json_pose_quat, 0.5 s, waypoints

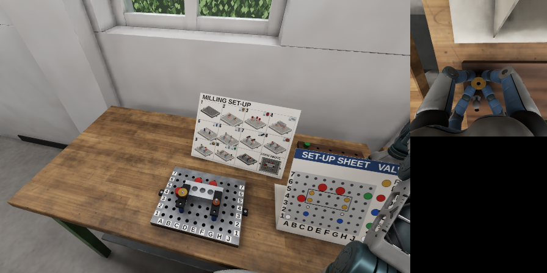R 610 -360 900, 0 0 -100, 70 71 0, 26, tips 0 -23 157, 23 0 157, 0 23 157, -23 0 157. Base. Head 14 43. Camera 20 183 1552, 71 18 -68, 25 -97 0
{"arm": {"position": [0.610, -0.360, 0.900], "rotation": [0.001, 0.381, 0.925, 0.000], "gripper": 0.026, "thumb": [0.000, -0.023, 0.157], "index": [0.023, 0.000, 0.157], "middle": [0.000, 0.023, 0.157], "ring": [-0.023, 0.000, 0.157]}, "base": [0.000, 0.000, 0.000], "head": [0.249, 0.751]}

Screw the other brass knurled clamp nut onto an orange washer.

{"arm": {"position": [0.616, -0.338, 0.939], "rotation": [0.008, 0.324, 0.946, 0.000], "gripper": 0.011, "thumb": [0.000, -0.011, 0.152], "index": [0.005, 0.000, 0.148], "middle": [0.000, 0.005, 0.148], "ring": [-0.006, 0.000, 0.149]}, "head": [0.247, 0.752]}
